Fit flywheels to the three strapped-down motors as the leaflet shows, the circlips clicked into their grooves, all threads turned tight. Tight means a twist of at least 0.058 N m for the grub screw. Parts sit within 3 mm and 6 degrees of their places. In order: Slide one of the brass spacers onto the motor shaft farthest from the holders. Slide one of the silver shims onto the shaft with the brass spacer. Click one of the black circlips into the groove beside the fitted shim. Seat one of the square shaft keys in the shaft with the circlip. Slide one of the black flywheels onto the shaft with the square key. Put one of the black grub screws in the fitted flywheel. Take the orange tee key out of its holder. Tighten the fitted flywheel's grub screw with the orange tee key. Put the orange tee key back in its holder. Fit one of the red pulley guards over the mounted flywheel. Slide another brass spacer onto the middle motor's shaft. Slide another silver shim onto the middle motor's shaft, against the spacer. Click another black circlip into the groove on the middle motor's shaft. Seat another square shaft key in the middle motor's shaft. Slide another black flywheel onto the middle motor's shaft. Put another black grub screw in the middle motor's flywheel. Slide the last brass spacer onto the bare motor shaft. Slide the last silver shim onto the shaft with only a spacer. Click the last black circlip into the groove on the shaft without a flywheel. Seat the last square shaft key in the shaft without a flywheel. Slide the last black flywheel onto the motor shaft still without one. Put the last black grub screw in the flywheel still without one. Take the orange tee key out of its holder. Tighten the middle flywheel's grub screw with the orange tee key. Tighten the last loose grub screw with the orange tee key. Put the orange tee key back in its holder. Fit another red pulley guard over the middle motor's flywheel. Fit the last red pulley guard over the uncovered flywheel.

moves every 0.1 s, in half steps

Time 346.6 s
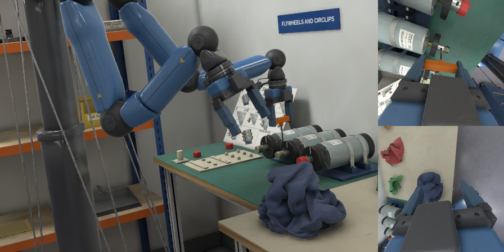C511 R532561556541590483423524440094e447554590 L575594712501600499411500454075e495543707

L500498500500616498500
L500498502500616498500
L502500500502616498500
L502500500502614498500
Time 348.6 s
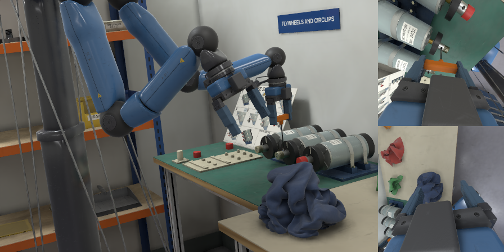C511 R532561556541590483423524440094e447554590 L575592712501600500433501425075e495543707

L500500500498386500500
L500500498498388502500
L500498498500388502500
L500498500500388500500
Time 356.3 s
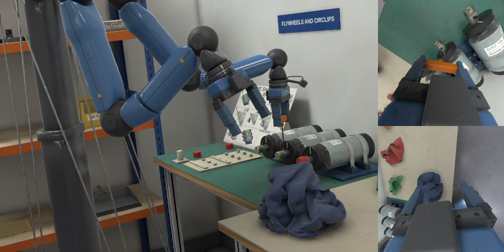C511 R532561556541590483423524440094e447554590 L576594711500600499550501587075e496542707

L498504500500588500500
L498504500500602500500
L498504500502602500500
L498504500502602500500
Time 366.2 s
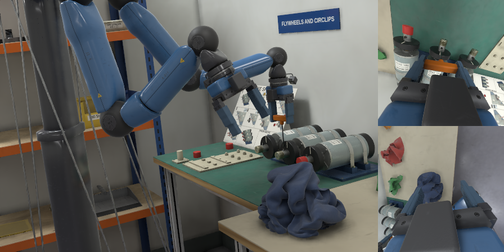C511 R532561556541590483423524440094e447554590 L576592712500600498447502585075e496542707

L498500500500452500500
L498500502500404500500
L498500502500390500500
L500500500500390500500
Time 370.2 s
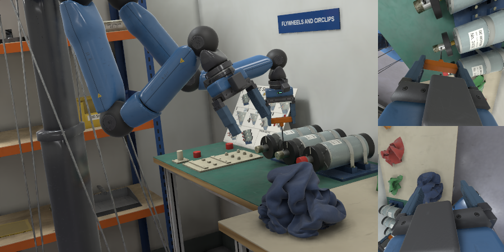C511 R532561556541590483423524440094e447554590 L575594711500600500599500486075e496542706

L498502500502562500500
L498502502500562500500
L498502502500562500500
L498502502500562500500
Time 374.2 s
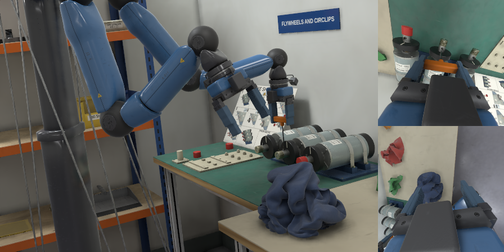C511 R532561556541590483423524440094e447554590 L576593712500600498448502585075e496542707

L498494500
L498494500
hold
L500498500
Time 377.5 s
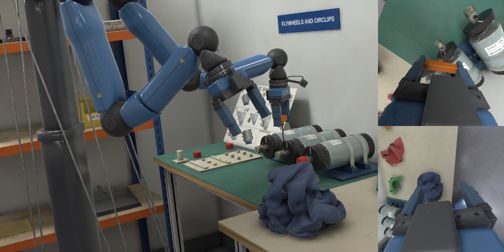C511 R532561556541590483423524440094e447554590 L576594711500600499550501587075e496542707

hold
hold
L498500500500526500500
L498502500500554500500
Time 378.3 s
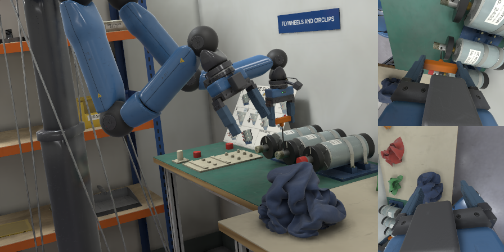C511 R532561556541590483423524440094e447554590 L575594711500600500591500540075e496542706

L498502500500564500500
L498502500500562500500
L498502500500562500500
L498502502500562500500
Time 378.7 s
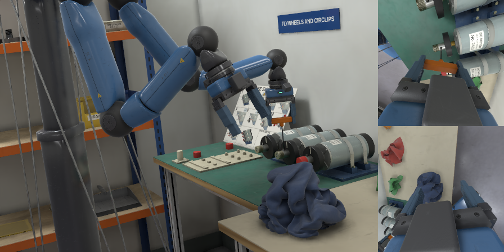C511 R532561556541590483423524440094e447554590 L575594711500600500600500492075e496542706

L498502502502562500500
L498502502502562500500
L498502502502562500500
L500502502502562502500
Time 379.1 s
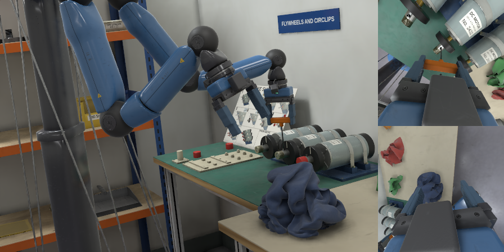C511 R532561556541590484423524440094e447554590 L575594711501600500585499447075e495543706

L500502502502562502500
L498502502500562500500
L498502502500562500500
L500502502502564500500
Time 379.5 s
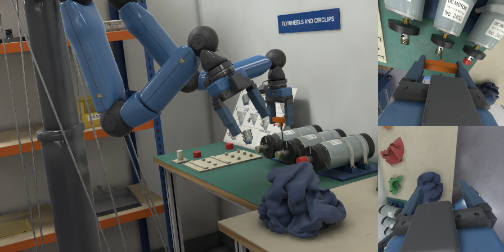C511 R532561556541590483423524440094e447554590 L575594711501600500550499414075e495543706

L500502502502564500500
L500502502502562500500
L500502502502562500500
L500502502500560500500
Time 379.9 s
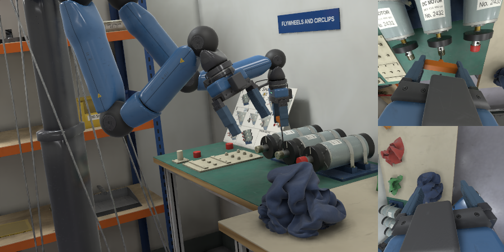C511 R532561556541590484423524440094e447554590 L575594711501600500504500400075e495543706

L500502502500544500500
L500502502502528500500
L500502502502522500500
L500502502502520500500
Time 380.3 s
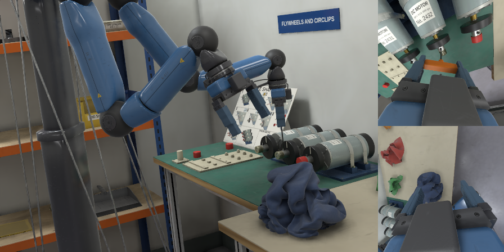C511 R532561556541590484423524440094e447554590 L575594712501600500480500402075e495543707

L500502502500520500500
L500502502500520500500
L500502502502520500500
L500502502502520500500
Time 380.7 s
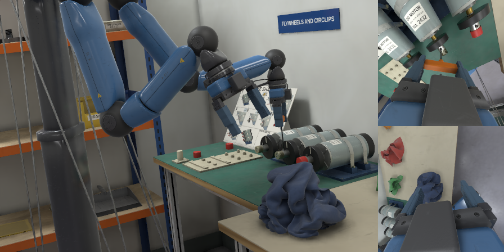C511 R532561556541590483423524440094e447554590 L575594712502600499465500406075e495543707

L500502502500520500500
L500502502500520500500
L500502502502520500500
L500502502502522500500
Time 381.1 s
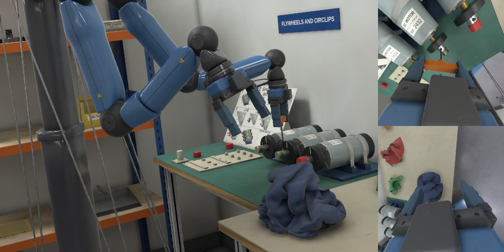C511 R532561556541590483423524440094e447554590 L575594712502600499450500413075e495543707

L502502502502538500500
L502500500500554500500
L502498500500560500500
L502498500500562498500
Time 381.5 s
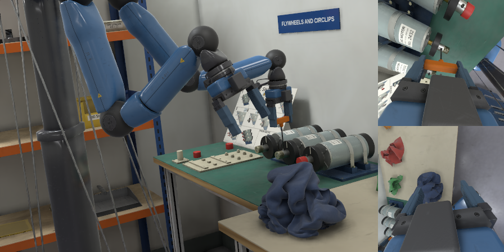C511 R532561556541590483423524440094e447554590 L575594712501600499420500441075e495543707

L502498500500562498500
L502498500500562498500
L502498500500564498500
L502498500500560498500
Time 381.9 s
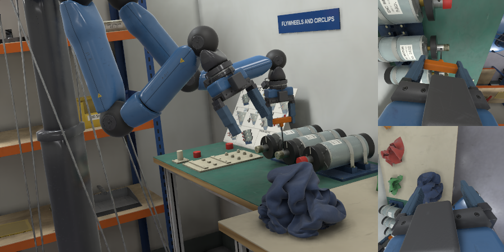C511 R532561556541590483423524440094e447554590 L575594712500600498401500485075e496543707

L502498500500544496500
L502498500500530496500
L502498500500524498500
L502498498500520498500
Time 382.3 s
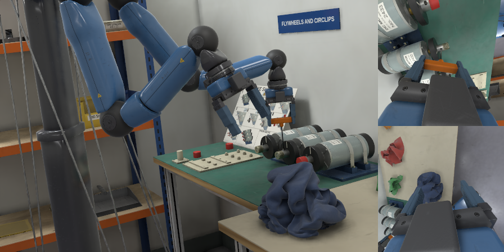C511 R532561556541590483423524440094e447554590 L575594712500600498400500508075e496542707

L502498498500520498500
L502498500500522498500
L502498500500522496500
L500500500500498500500
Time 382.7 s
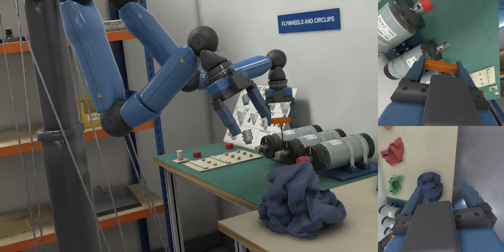C511 R532561556541590483423524440094e447554590 L575594712500600498402500521075e496542707

hold
hold
hold
hold
L500496498500482498500
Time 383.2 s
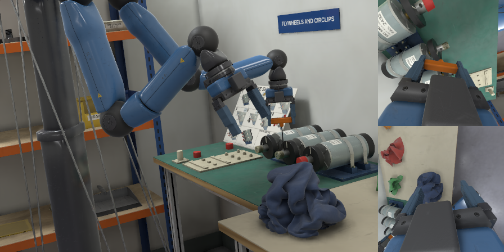C511 R532561556541590483423524440094e447554590 L575594712500600499401500517075e496542707

L500494498500468496500
L500492498500478496500
L498492500
L500492500498498500500
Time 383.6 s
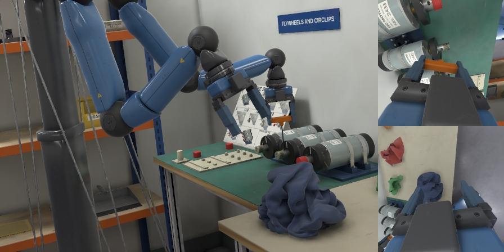C511 R532561556541590483423524440094e447554590 L575593712502600499400502502075e495543707

L500492500
hold
hold
hold
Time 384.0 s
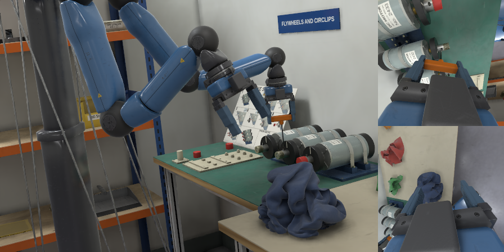C511 R532561556541590483423524440094e447554590 L575592712502600498400502501075e495543707

L500490500500492500500
L500482500500480500500
L498484502500456500500
L496490504500432500500
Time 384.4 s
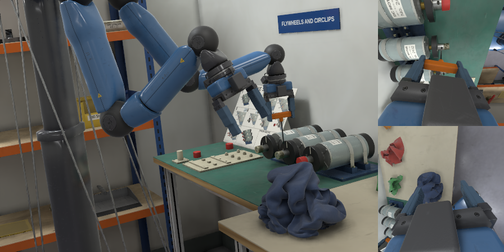C511 R532561556541590483423524440094e447554590 L575589712502600498403502476075e495543707

L494494504498420500500
L496496504498414500500
L496496504498412502500
L494496502496412502500
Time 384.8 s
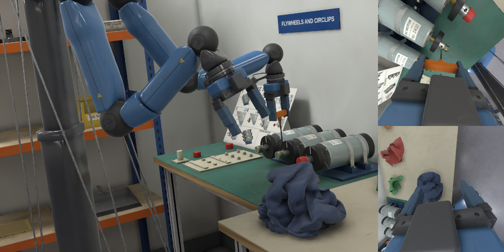C511 R532561556541590483423524440094e447554590 L574588713503600499439501421075e494543707

L496496502498412502500
L496496504498412502500
L496496504498412500500
L494496504498412500500
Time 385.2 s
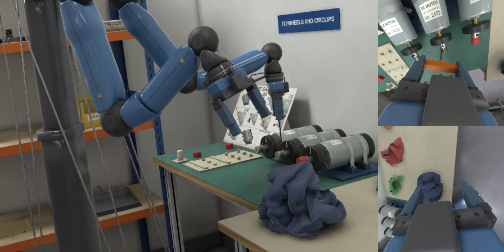C511 R532561556541590483423524440094e447554590 L573588714503600499503499400075e494544707

L494496502498410502500
L494496502496410502500
L496498504496412502500
L496498504498412502500
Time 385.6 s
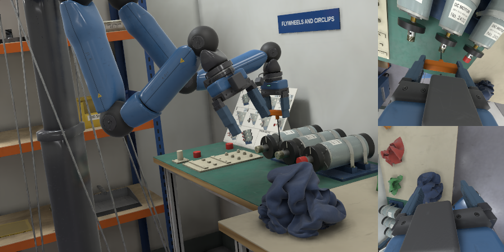C511 R532561556541590483423524440094e447554590 L572587714502600499566498425075e493544708

L496496504500410502500
L494496502498410500500
L494496502498412500500
L496496504498412502500
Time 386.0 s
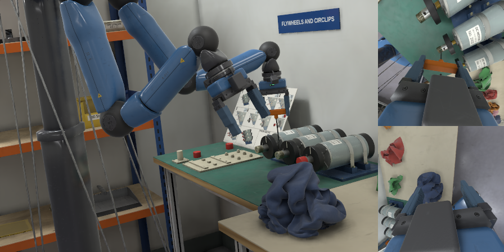C511 R532561556541590483423524440094e447554590 L571587715502600499599498484075e492544708

L496496504498412502500
L496498504498412502500
L494498504500410500500
L494496504500410500500
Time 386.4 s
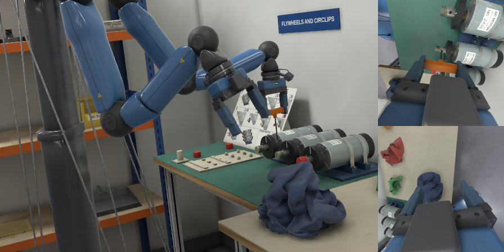C511 R532561556541590483423524440094e447554590 L570586716502600499586499551075e492545708

L494496502498412500500
L494496504498414502500
L494498504500420502500
L496500504500430502500
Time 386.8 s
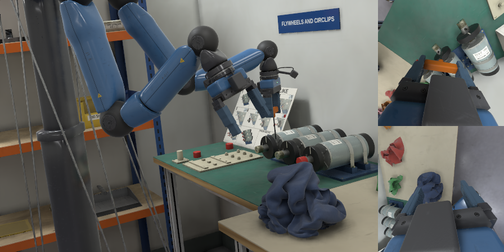C511 R532561556541590483423524440094e447554590 L569586717501600500539500592075e491545708

L496502502500448502500
L498504502500466502500
L498508500500484500500
L498510500
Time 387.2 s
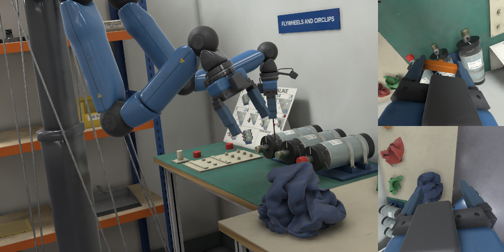C511 R532561556541590483423524440094e447554590 L569587717500600500518500598075e491545708

L498510500
L500506500
hold
hold
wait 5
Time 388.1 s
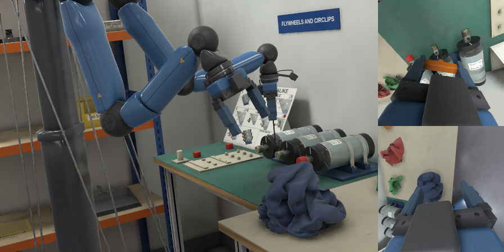C511 R532561556541590483423524440094e447554590 L569588717500600500518500598075e491545708

L514506488498498502500
L525512477
L529512477
L525512481
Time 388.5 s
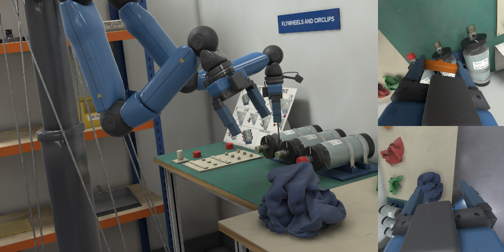C511 R532561556541590483423524440094e447554590 L573591713499600499518501598075e495543707

L514512488
L502514496
L498512500
L498510502
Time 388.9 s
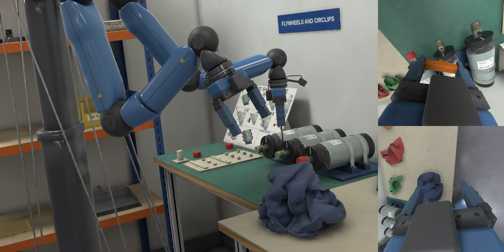C511 R532561556541590483423524440094e447554590 L575594712499600499517501598075e496542707

L500506502
hold
hold
L500504500500526500500
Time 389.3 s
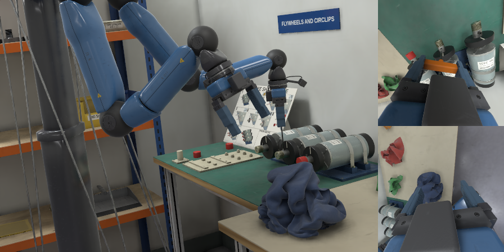C511 R532561556541590484423524440094e447554590 L575594712500600499517501598075e496542707

L500506500500552500500
L500506500500560500500
L498506500500562500500
L500504500500562500500
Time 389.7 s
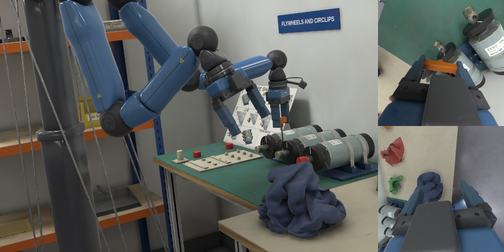C511 R532561556541590483423524440094e447554590 L575595712500600499557501582075e496542707

L500500500500562500500
L500498500500562500500
L498498500500558498500
L500498500498544500500
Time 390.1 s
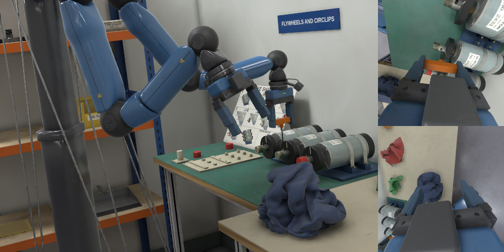C511 R532561556541590483423524440094e447554590 L575595712500600500588501548075e496542707

L500500500500484502500
hold
hold
hold
hold
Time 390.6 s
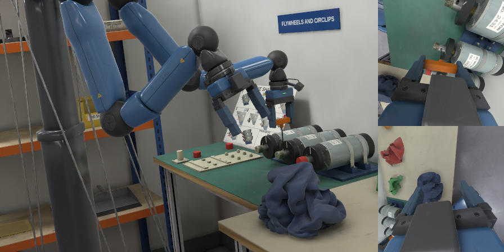C511 R532561556541590483423524440094e447554590 L575595712499600500584501554075e496542707

L498498500500526500500
L498496502500554498500
L498496502500562500500
L498498500500498500500
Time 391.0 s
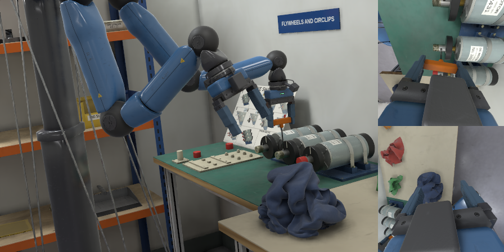C511 R532561556541590483423524440094e447554590 L575595712500600499597501525075e496542707

hold
hold
hold
hold
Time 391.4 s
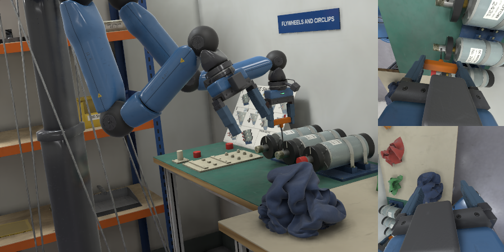C511 R532561556541590483423524440094e447554590 L575595712500600499593500537075e495543707

L500496500500482502500
L500494500500468502500
L498492500502478502500
L498492500
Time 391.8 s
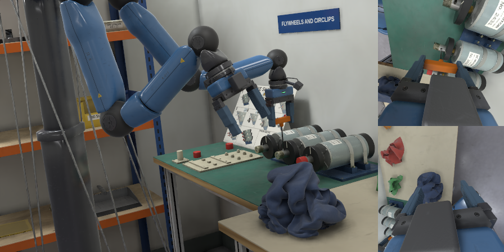C511 R532561556541590483423524440094e447554590 L575594712499600500586501551075e496542707

L498492500500498500500
L500492500
hold
hold
hold
